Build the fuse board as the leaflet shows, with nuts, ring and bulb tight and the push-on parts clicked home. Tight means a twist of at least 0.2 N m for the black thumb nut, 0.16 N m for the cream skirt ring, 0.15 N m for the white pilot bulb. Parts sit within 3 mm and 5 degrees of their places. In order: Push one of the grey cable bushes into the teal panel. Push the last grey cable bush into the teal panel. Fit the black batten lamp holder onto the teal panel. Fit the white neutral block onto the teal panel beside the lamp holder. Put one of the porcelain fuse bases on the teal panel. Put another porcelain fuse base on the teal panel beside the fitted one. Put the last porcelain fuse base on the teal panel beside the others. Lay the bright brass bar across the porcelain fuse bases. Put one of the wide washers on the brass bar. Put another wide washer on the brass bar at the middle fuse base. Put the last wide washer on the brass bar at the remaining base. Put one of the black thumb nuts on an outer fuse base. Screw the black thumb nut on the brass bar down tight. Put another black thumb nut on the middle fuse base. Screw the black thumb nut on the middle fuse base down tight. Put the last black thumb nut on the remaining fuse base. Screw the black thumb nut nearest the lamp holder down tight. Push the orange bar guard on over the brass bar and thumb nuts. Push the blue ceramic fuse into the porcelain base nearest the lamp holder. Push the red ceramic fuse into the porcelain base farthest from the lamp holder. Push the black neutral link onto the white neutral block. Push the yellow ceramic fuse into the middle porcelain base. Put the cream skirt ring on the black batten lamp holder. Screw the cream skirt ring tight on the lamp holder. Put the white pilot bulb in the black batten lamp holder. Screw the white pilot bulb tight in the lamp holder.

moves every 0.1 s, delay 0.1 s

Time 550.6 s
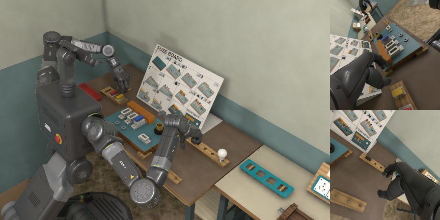C538 R530777542500600501575500566050t515514624i524579626m506579626r490540566l479539560e485760459 L441788667500600500434500575034t515478624i524429626m506428625r490460566l479461559e353728687

L473506548500499500500e481510497
L474510546e485507497
L479516536
L486522524
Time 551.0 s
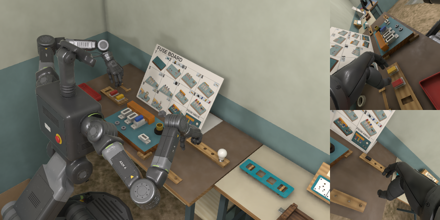C538 R530777542500600501575500566050t515514624i524579626m506579626r490540566l479539560e485760459 L431791686501600499433501574034t515478624i524429626m506428625r490460566l479461559e344733687

L493523512
L498520505
L500512501
hold
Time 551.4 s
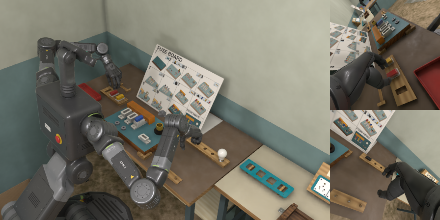C538 R530777542500600501575500566050t515514624i524579626m506579626r490540566l479539560e485760459 L428800691500600500433500574034t515478624i524429626m506428625r490460566l479461559e343736687

hold
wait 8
L500500499
hold
hold
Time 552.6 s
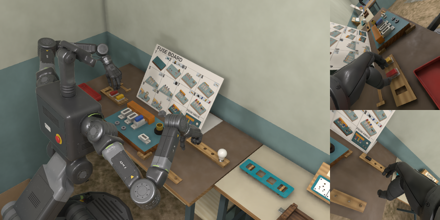C538 R530777542500600501575500566050t515514624i524579626m506579626r490540566l479539560e485760459 L428801690500600500433500574034t515478624i524429626m506428625r490460566l479461559e344737687

hold
L499509499500498500500
L499518498500497501500
L499522498
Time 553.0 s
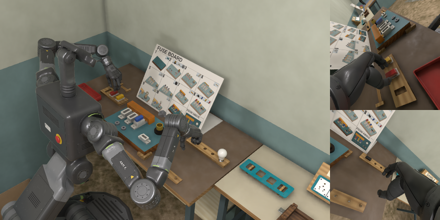C538 R530777542500600501575500566050t515514624i524579626m506579626r490540566l479539560e485760459 L428803690500600500432500573034t515478624i524429626m506428625r490460566l479461559e344737687

L500519499t500498500i500504500m500503500
L500511500t500495500i500506500m500505500
L500503500500501499500i500506500m500505500e501498500
Lt500496500i500506500m500505500
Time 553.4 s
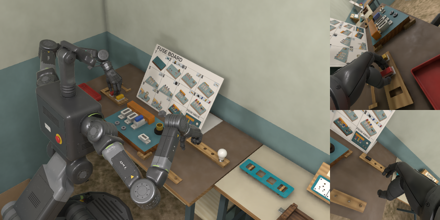C538 R530777542500600501575500566050t515514624i524579626m506579626r490540566l479539560e485760459 L428810690499600500431500573027t515475624i524433626m506432625r490460566l479461559e344740687

L500499500501499500500t500497500i500506500m500505500
Lt500497500i500506500m500505500
L499499500t500496500i500507499m500505500
L499499500t500501500i499501499m500505500
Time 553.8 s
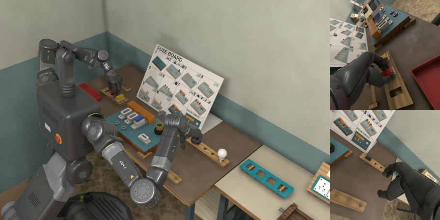C538 R530777542500600501575500566050t515514624i524579626m506579626r490540566l479539560e485760459 L428810690500600500431499572018t515472624i524439626m506438626r490460566l479461559e344739687

Lt500496499i499504499m500502499
Lt501487496i498508497m500505497r500500498l500500498
Lt502478493i498512496m500508495r500500497l501500497
Lt502477492i498512495m499509495r500500497
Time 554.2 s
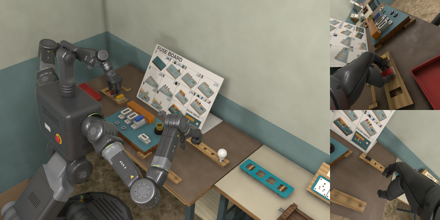C538 R530777542500600501575500566050t515514624i524579626m506579626r490540566l479539560e485760459 L428810690500600500431499572016t515471624i524440626m506440625r490460564l478461558e344739687

L499494500i498513496m499509496r500500497l501499497
L499483500r500500497
L501472497r500500497l500500498
L504466491r500500497l500500498
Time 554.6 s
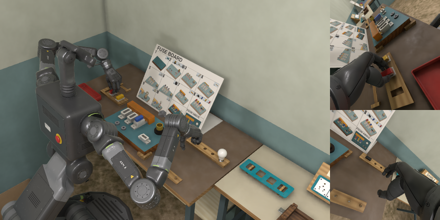C538 R530777542500600501575500566050t515514624i524579626m506579626r490540566l479539560e485760459 L428806689500600501431499572015t514470624i524441626m506440625r490460561l479460555e344738687

L509466481
L513470470499501500500t503478493m500510496r500499498l500499498e503487500
L518476460e509486500
L520482454e513486501
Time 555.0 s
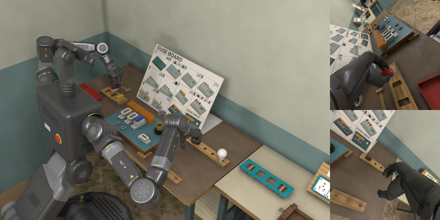C538 R530777542500600501575500566050t515514624i524579626m506579626r490540566l479539560e485759459 L432793680500600500431500573015t514470624i524441626m507439625r490459558l479459552e343734686

L521486451r499499499l500499499e518488502
L521487450500501500500e520484501
L522487450
L522488451t504479493r500499499
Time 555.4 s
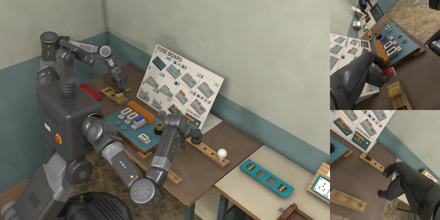C538 R530777542500600501575500566050t515514624i524579626m506579626r490540566l479539560e485760459 L440787660499600500432499573015t514470624i524441626m507439625r490459557l478458551e350728687

L521489452
L519494453e532483498
L516501461e531486497
L511510474e523492498
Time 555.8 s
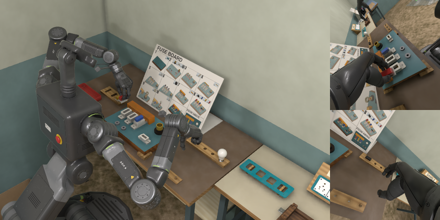C538 R531777542500600501575500566050t515514624i524579626m506579626r490540566l479539560e486760459 L449784640499600501432499573015t515470624i524441626m507439625r490458556l478458551e362721686

L505518486e515500500
L501518496e508504501
L499513500
L499506501
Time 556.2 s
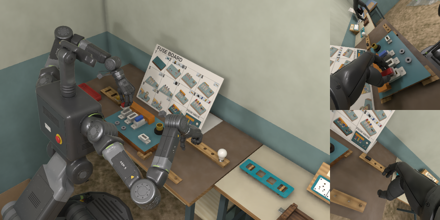C538 R531777542500600501575500566050t515514624i524579626m506579626r490540566l479539560e485760459 L451791635499600500432499573015t515470624i524441626m507439625r490458556l478458551e370719686

hold
hold
L499499501500501500500
L499499501
hold
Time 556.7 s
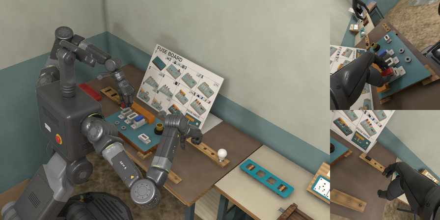C538 R531777542500600501575500566050t515514624i524579626m506579626r490540566l479539560e485760459 L451792635499600500432499574015t515470624i524441626m507439625r490458556l478458551e370720686

hold
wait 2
L500500500499499500500
L502502499498497502500
L502504499497496503500
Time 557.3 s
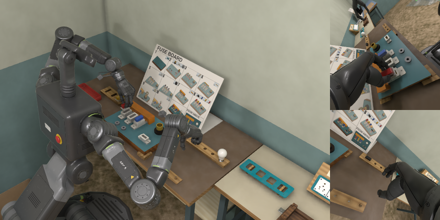C538 R531777542500600501575500566050t515514624i524579626m506579626r490540566l479539560e485760459 L452792635499600499432500573015t515470624i524441626m507439625r490458556l478458551e370720686

L502504500498496503500
L501505500
L500505500499499501500
L499505500
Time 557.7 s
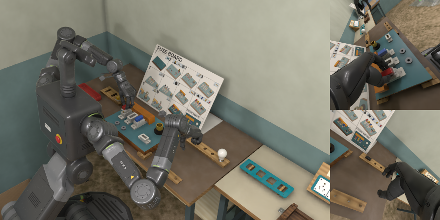C538 R531777542500600501575500566050t515514624i524579626m506579626r490540566l479539560e485760459 L452794634495600497429499570015t515470624i524441626m507440625r490458556l478458551e373721686

L499506501
L499508501
L498510501
L499499501
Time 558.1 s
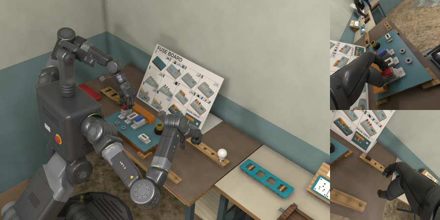C538 R530777542500600501575500566050t515514624i524579626m506579626r490540566l479539560e485760459 L452795634496600496429500570015t515470624i524441626m507440624r490458556l478458551e373722686

hold
hold
hold
hold
hold
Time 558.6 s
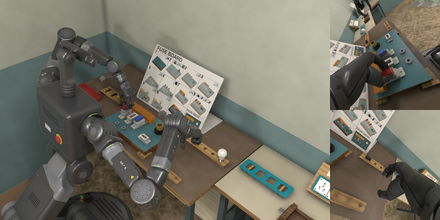C538 R531777542500600501575500566050t515514624i524579626m506579626r490540566l479539560e485760459 L452794634495600496429499570015t515470624i524441626m507440625r490458556l478458551e373722686

L499501500
hold
L499502500
hold
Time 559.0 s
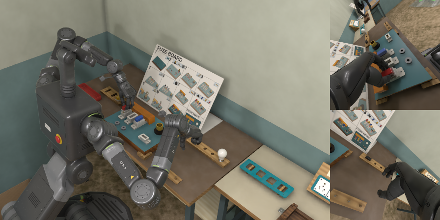C538 R530777542500600501575500566050t515514624i524579626m506579626r490540566l479539560e485760459 L452795634495600496429499570015t515470624i524441626m507440625r490458556l478458551e373722686

L499501500
L499500500
L499502500
L499503500
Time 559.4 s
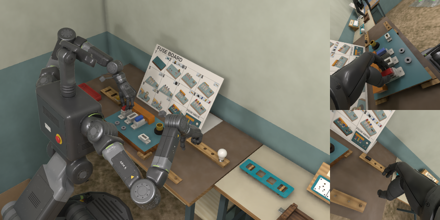C538 R531777542500600501575500566050t515514624i524579626m506579626r490540566l479539560e485760459 L452795634495600496429499570015t515470624i524441626m507440625r490458556l478458551e373722686

L499503500
L499503500
L499503500
L499503500
